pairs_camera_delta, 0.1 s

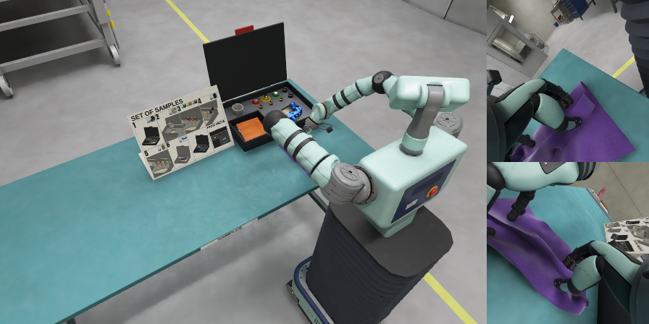R 273 -70 1621, -2 67 74, -88 35 -34, 27, tips 13 20 104, 18 59 105, 3 60 105. L 345 7 1552, 3 65 76, -86 41 -32, 28, tips 13 -19 104, 18 -59 105, 4 -60 105. Base. Camera 1180, 0 -66 -75

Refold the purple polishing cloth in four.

R: position x=-1 y=+2 z=+1 rotation rx=-0.1 ry=+0.0 rz=+0.0 grip=+6 thumb thumb_x=+0 thumb_y=-4 thumb_z=+0 index index_x=+0 index_y=+3 index_z=+0 middle middle_x=+0 middle_y=+3 middle_z=+0 | L: position x=-1 y=+2 z=+1 rotation rx=-0.1 ry=+0.0 rz=+0.0 grip=+6 thumb thumb_x=+0 thumb_y=+4 thumb_z=+0 index index_x=+0 index_y=-3 index_z=+0 middle middle_x=+0 middle_y=-3 middle_z=+0 | base forward=+0 left=+0 turn_left=+0.0
